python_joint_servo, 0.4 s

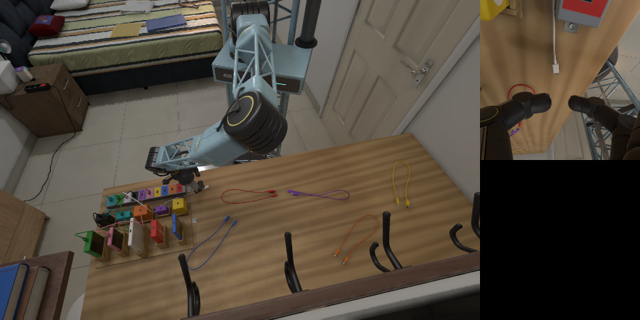R joints -22 87 -51 114 -98 -69 -122, 443 -135 95, -34 27 -90, -78 -62 11, 22, tips 0 -24 158, 30 125 157, 0 22 160, -30 125 157. Torso joints 730. Camera 904 253 1016, -54 -21 -81, -31 95 -4
arm.servo_j([-0.380, 1.515, -0.883, 1.994, -1.713, -1.204, -2.129])
arm.gripper.move(0.022)
arm.move_thumb(0.000, -0.024, 0.158)
arm.move_index(0.030, 0.125, 0.157)
arm.move_middle(0.000, 0.022, 0.160)
arm.move_ring(-0.030, 0.125, 0.157)
torso.move(0.730)

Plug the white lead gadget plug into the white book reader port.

arm.servo_j([-0.379, 1.532, -0.856, 1.986, -1.686, -1.183, -2.171])
arm.move_ring(-0.030, 0.124, 0.157)
